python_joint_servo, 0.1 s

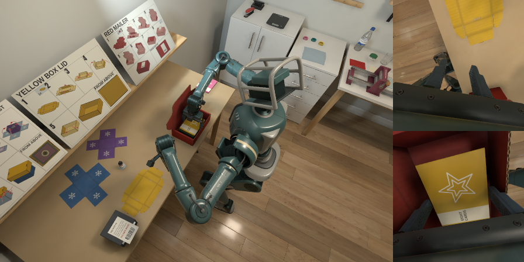R joints 102 9 -108 102 -82 73 0, 378 24 851, 1 -1 -100, -100 1 -1, 110. L joints 130 87 -113 123 -79 104 -84, 326 383 972, 0 1 -100, 86 -50 -1, 45. Torso joints 316. Base. Camera 39 735 1957, 22 -51 -83, -88 -47 6
right.servo_j([1.779, 0.160, -1.886, 1.781, -1.432, 1.271, 0.005])
right.gripper.move(0.110)
left.servo_j([2.272, 1.521, -1.971, 2.140, -1.385, 1.813, -1.464])
left.gripper.move(0.045)
torso.move(0.316)
base.move(0.000, 0.000, 0.000)

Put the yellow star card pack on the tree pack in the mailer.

right.servo_j([1.835, 0.177, -1.829, 1.787, -1.366, 1.329, -0.012])
